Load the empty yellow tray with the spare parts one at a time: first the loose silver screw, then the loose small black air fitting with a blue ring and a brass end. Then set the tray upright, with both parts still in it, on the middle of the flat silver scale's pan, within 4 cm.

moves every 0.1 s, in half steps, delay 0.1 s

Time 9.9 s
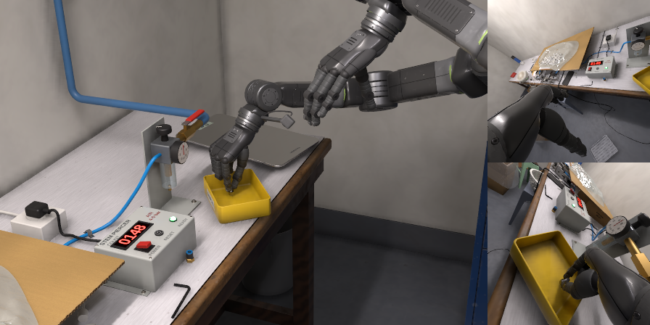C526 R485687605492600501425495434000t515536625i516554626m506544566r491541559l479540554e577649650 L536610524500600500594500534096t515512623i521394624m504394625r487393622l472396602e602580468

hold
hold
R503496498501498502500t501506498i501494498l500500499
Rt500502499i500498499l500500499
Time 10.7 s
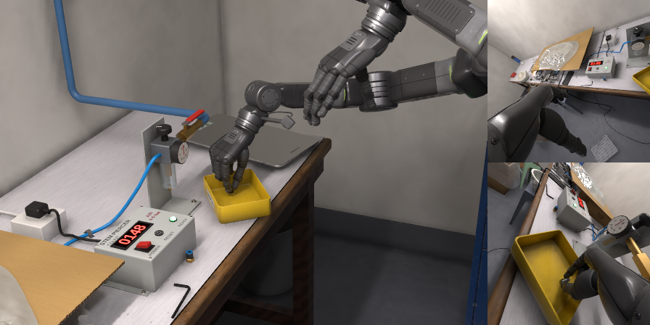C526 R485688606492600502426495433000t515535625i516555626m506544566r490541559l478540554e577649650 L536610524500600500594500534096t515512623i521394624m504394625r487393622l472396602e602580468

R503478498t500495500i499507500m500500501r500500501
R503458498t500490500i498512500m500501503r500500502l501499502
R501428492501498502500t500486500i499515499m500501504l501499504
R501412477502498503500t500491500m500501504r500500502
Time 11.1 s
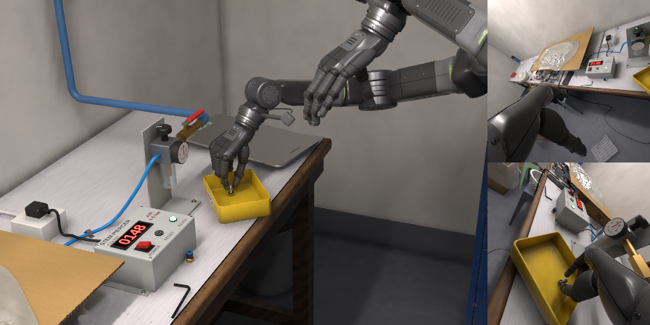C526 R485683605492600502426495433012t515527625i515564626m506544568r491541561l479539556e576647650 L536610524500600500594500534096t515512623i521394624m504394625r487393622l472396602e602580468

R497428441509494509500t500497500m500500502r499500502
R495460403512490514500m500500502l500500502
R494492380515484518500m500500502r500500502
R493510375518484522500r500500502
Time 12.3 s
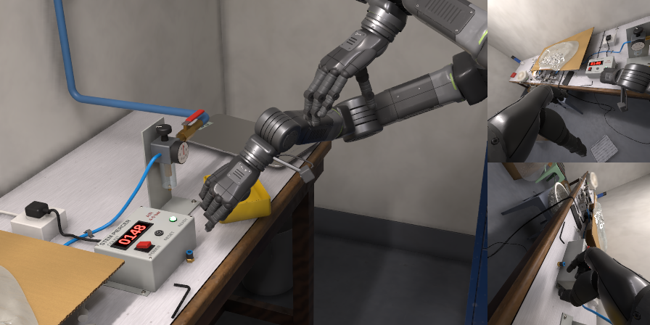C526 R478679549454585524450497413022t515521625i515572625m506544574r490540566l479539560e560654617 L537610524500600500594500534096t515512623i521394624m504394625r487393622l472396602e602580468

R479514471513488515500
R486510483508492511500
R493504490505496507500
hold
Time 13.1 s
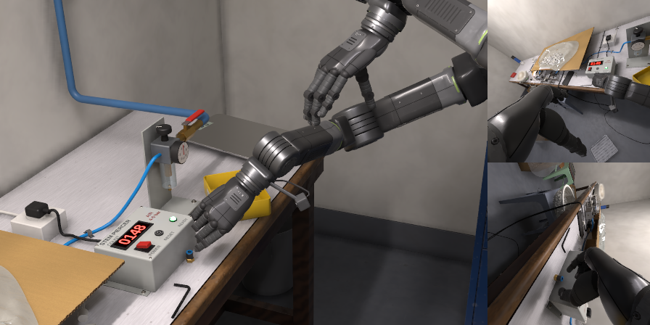C526 R473683541441576527459500409022t515521625i515572625m506544574r490540566l479539560e559654609 L536610524500600500594500534096t515512623i521394624m504394625r487393622l472396602e602580468

hold
hold
R488512494501500504500t500506500i500496500
R474524491503500508500
R473530492504500509500t500506500i500496500
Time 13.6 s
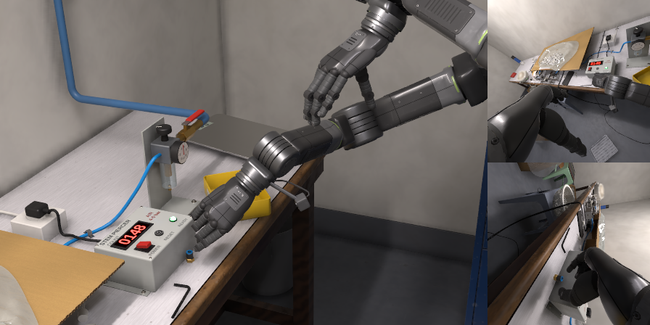C526 R472683541441576527458500409020t515523625i515571625m506544574r490540566l479539560e559654609 L537609524500600500594500534096t515512623i521394624m504394625r487393622l472396602e602580468

R477522499504502509500t500506500i500496500
R485516503t500505500i500496500
R491510504t500505500i500495500
R495504503t500505500i500495500
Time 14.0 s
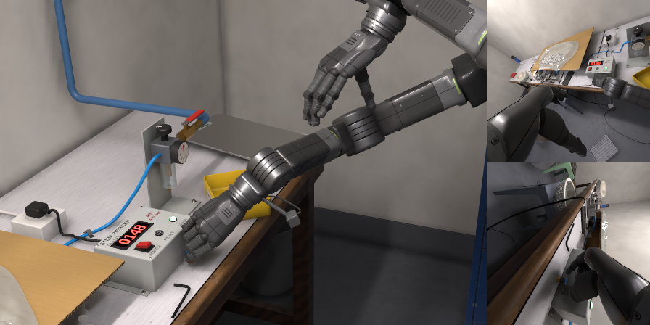C526 R467689540437572529458500409010t515531625i515566625m506544574r490540566l479539560e559655605 L536610524500600500594500535096t515512623i521394624m504394625r487393622l472396602e602580468

Rt500505500i500495500
Rt500506500i500495500
Rt500501500i500498500
Rt501505498i501495498m500500499r500500499l500500499
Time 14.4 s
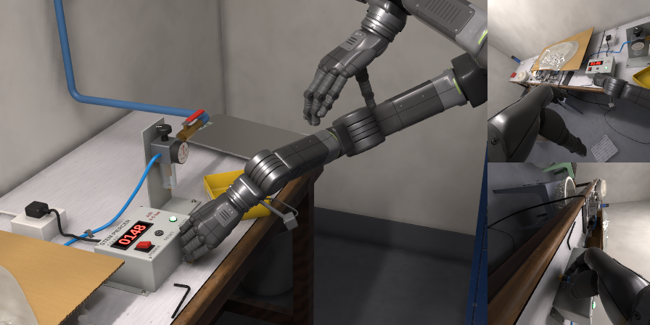C526 R466690541437572529458500409003t515535625i515562626m506544574r490540566l479539560e559655605 L536610524500600500594500534096t515512623i521394624m504394625r487393622l472396602e602580468

Rt501509496i501491497m500500497r500500497l500500497
Rt501513495i502489496l501500497
Rt501512496m500500497r500500497
Rm500500497r500500497l501501497
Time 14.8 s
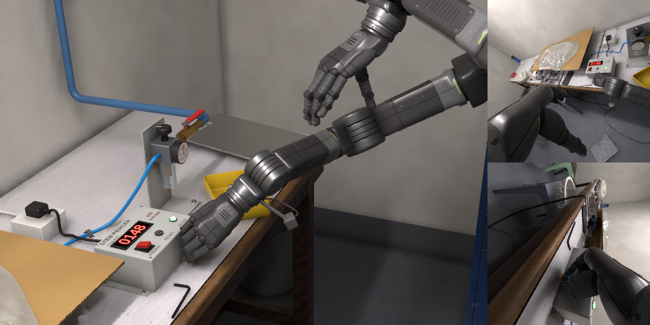C526 R466690541437572529458500409001t515536624i515561625m507544572r490540563l479539557e559655605 L536610524500600500594500534096t515512623i521394624m504394625r487393622l472396602e602580468

Rm500500497
Rm500500497r500500497l500500498
R507490500m500500497r500501497l500500498
R514476500
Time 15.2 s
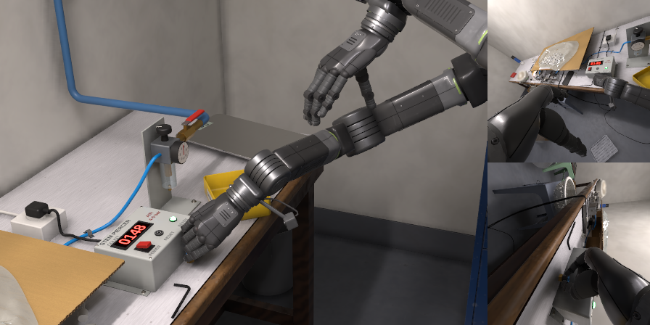C526 R466690541437572529458500409001t515536624i516560625m507544568r490540560l479540554e559655605 L536610524500600500594500534096t515512623i521394624m504394625r487393622l472396602e602580468

R525456507m500500497r500501498l500501498
R537434518
R545432539500502500500m500500497r500501498
R543446565500504500500
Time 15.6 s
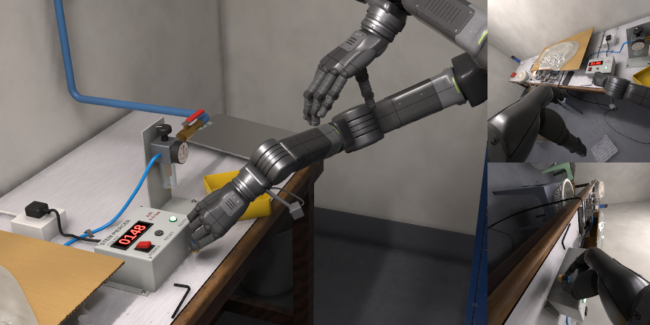C526 R471681543437572529458500409001t515536624i516560625m507544565r490541557l478541552e559654613 L536610524500600500594500534096t515512623i521394624m504394625r487393622l472396602e602580468

R535470585500508500500m500501498r499501499l500501499
R531484596500510500500
R527492598502510499500
R526494599502512499500
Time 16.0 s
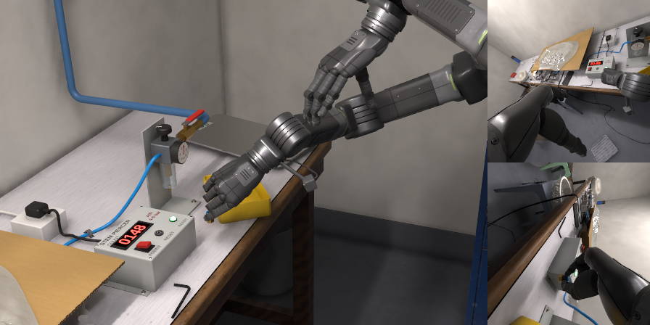C526 R477675557438572531454499411001t515536624i516560625m507545562r490542556l478541551e563653625 L537610525500600500594500534096t515512623i521394624m504394625r487393622l472396602e602580468

R525492598500512500500e534480576
R525492598500512500500
R525496598500512500500
R525506598502512499500
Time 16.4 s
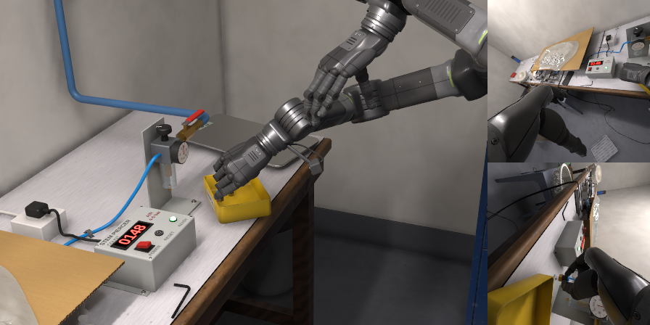C526 R482674577440572536447499415001t515536624i516560625m507545562r490542556l478542551e570650640 L536609524500600500594500534096t515512623i521394624m504394625r487393622l472396602e602580468

R520522584500510500500
R514546558500510500500
R510558532
R505552511
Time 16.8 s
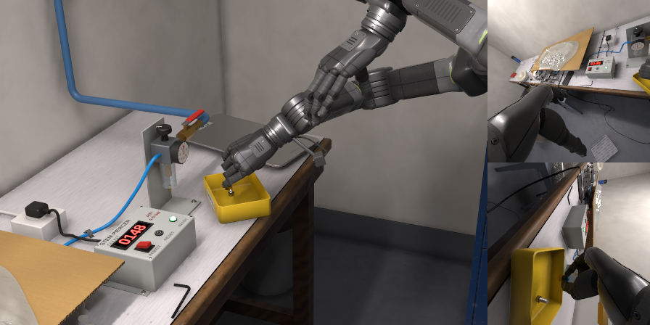C526 R486681594444572541441499419001t515536624i516560625m507545562r490542556l478542551e579649652 L537610525500600500594500534096t515512623i521394624m504394625r487393622l472396602e602580468

R502536503
R502524499
R502514499
R502504499
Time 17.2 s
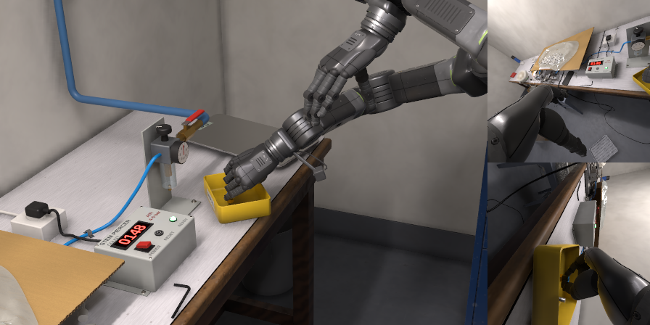C526 R486688595444572541440499420001t515536624i516560625m507545562r490542556l478542551e580651652 L536610524500600500594500535096t515512623i521394624m504394625r487393622l472396602e602580468

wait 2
Rt501508498i501492498r500501500
R503496498500498500500t500503499i500497499
Rt500499500i500501500r500499500
R502496499500500500500t500499500i500501500r500499500
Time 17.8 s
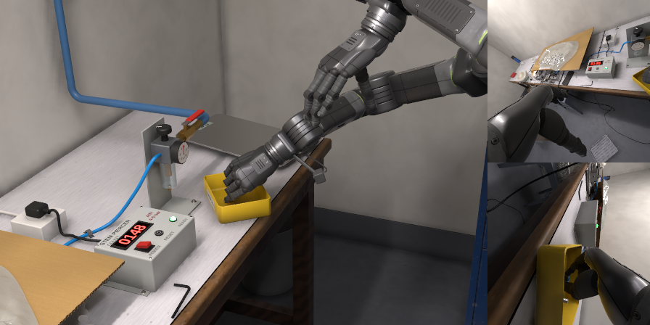C526 R486689595444572541441500420002t515536624i516561625m507545562r490543556l478542551e580651652 L536610524500600500594500534096t515512623i521394624m504394625r487393622l472396602e602580468

R502496499500502500500t500498500i500502500
R502492499t500498500i500502500
R502482499t500493500i500505500m500500502r500500501l500499501
R502470499t500488500i499511500r500498503
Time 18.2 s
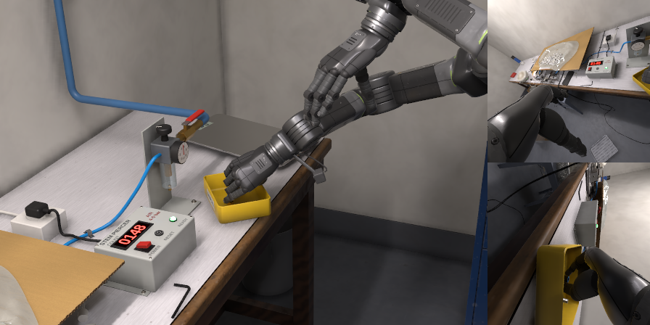C526 R486689595444572541440500420006t515534624i516563625m507545562r490542556l478542551e580651652 L536610524500600500594500534096t515512623i521394624m504394625r487393622l472396602e602580468

R503464500500502500500t500483500i499515500m500498507r500499506l501498505
R503462500496502498500t500482500i499518500m500498508l501499504
R503464500489506495500t500487500i500511500m499499508r500500503
R504462502483508493500r500500502l500500502
